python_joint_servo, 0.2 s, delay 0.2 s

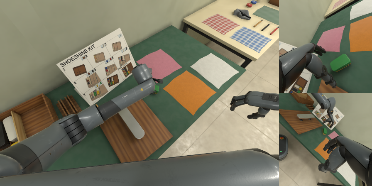R joints -37 39 38 126 85 -84 -54, 303 -463 225, 1 0 -100, 71 71 0, 51, tips 17 12 124, 27 80 125, 6 80 125, -13 40 66. L joints 36 6 -58 72 5 -61 53, 585 -98 106, 0 0 -100, -96 27 0, 96, tips 17 13 122, 29 -104 124, 6 -106 124, -13 -40 66. Torso joints 804. Base. Head -6 58. Camera 118 -7 744, 52 -5 -85, -10 -100 0
right.servo_j([-0.637, 0.673, 0.672, 2.191, 1.486, -1.462, -0.938])
right.gripper.move(0.051)
right.move_thumb(0.017, 0.012, 0.124)
right.move_index(0.027, 0.080, 0.125)
right.move_middle(0.006, 0.080, 0.125)
right.move_ring(-0.013, 0.040, 0.066)
left.servo_j([0.629, 0.100, -1.004, 1.260, 0.082, -1.061, 0.925])
left.gripper.move(0.096)
left.move_thumb(0.017, 0.013, 0.122)
left.move_index(0.029, -0.104, 0.124)
left.move_middle(0.006, -0.106, 0.124)
left.move_ring(-0.013, -0.040, 0.066)
torso.move(0.804)
base.move(0.000, 0.000, 0.000)
head.move(-0.099, 1.018)

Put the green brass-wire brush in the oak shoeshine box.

right.move_index(0.026, 0.080, 0.125)
right.move_ring(-0.013, 0.040, 0.067)
left.servo_j([0.648, 0.042, -1.027, 1.131, 0.066, -0.984, 0.947])
left.gripper.move(0.071)
left.move_thumb(0.017, -0.001, 0.124)
left.move_index(0.028, -0.090, 0.125)
left.move_middle(0.006, -0.092, 0.125)
head.move(-0.096, 1.018)
